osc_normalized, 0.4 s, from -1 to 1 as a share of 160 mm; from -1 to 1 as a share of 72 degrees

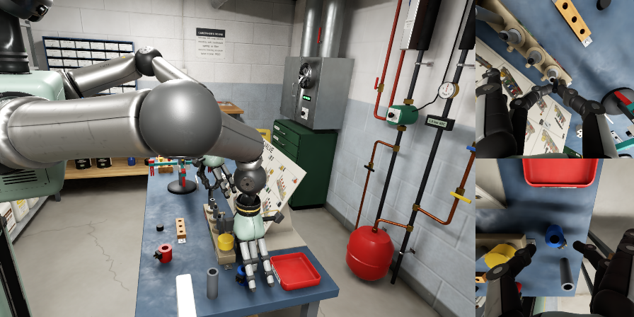R 510 -331 73, 1 0 -100, -13 -99 0, 60, tips 0 -40 145, 23 103 129, 0 38 147, -23 103 129. L 541 -15 135, 0 0 -100, -49 87 0, 3, tips 0 12 143, 23 -89 140, 0 -9 145, -23 -87 140. Base. Camera 204 -818 564, 45 82 -35, 88 -47 5

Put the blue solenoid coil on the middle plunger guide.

[-0.002, 0.000, 0.001, 0.000, 0.000, 0.000, 0.03, 0.000, 0.000, 0.000, 0.000, 0.000, 0.000, 0.000, 0.000, 0.000, 0.000, 0.000, 0.000, 0.046, -0.001, -0.015, 0.000, 0.000, 0.000, 1.00, 0.000, 0.000, 0.000, 0.000, 0.000, 0.000, 0.000, -0.006, 0.006, 0.000, 0.035, 0.019, 0.000, 0.000, 0.000]
